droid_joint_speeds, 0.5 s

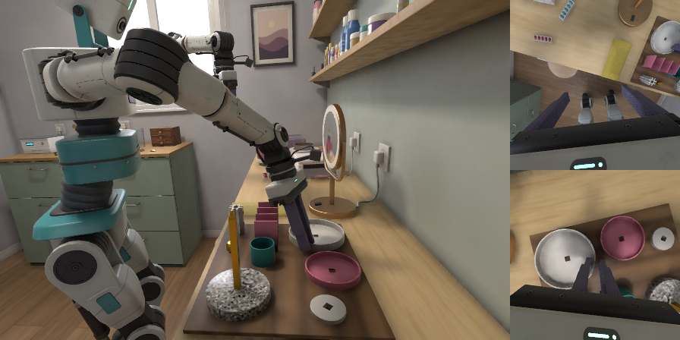R joints 91 59 -118 94 -112 61 -89, 511 -423 30, 22 -23 -95, -73 -68 0, 21. L joints 124 6 -110 83 -54 81 -112, 440 -12 291, 0 0 -100, 0 -100 0, 128. Torso joints 374. Base. Camera 228 -921 361, 30 92 -25, 94 -33 -5

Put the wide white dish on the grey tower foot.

[0.00, 0.00, 0.00, 0.00, 0.00, 0.00, 0.00, 1.00, 0.00, 0.00, 0.00, 0.00, 0.00, 0.00, 0.00, 0.00, 0.000, 0.000, 0.000, 0.000]
